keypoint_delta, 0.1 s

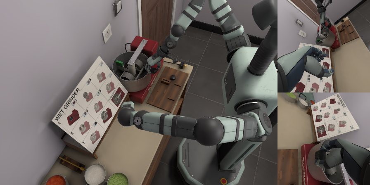R 46 1039 836, 1 100 0, -96 1 -29, 31, tips 12 17 104, 20 60 105, 5 60 105, -9 36 47. L -69 939 497, -1 100 0, 9 1 -100, 45, tips 12 -11 104, 18 -68 106, 3 -68 105, -10 -69 102. Base. Camera 2085, -3 83 55, 100 4 0

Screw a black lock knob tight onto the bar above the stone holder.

R467481524480500505515499499t500513497i500495498m500494498r500500500 L499500501t500500500i500500500m501500500r500500500 B500500500
